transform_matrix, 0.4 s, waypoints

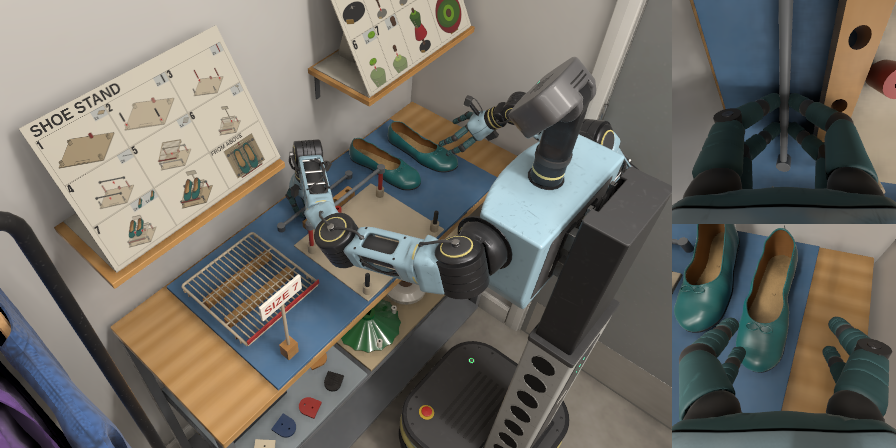R 452 -321 90, 68 18 -71, 26 -97 0, 93, tips 19 -55 131, 19 54 131, -19 54 131, -19 -54 131. L 620 128 28, 14 0 -99, -99 0 -14, 5, tips 19 11 131, 19 -10 131, -19 -10 131, -19 11 131. Base. Camera -241 875 1253, 46 -47 -75, -73 -68 -2
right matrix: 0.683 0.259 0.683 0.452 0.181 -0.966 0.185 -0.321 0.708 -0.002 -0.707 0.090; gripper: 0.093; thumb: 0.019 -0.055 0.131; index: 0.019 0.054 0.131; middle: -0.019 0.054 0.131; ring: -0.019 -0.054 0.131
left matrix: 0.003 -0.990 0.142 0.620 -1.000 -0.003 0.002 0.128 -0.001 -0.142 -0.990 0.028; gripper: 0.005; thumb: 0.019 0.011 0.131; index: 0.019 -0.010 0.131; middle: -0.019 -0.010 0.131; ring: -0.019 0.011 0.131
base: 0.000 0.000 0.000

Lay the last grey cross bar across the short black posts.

right matrix: 0.682 0.259 0.684 0.452 0.182 -0.966 0.184 -0.321 0.708 -0.001 -0.706 0.091; thumb: 0.019 -0.055 0.132; index: 0.019 0.055 0.131; middle: -0.019 0.055 0.131; ring: -0.019 -0.055 0.131
left matrix: 0.003 -0.990 0.144 0.620 -1.000 -0.003 0.001 0.128 -0.001 -0.144 -0.990 0.038; gripper: 0.000; thumb: 0.019 -0.003 0.124; index: 0.019 0.010 0.120; middle: -0.019 0.010 0.120; ring: -0.019 -0.010 0.120
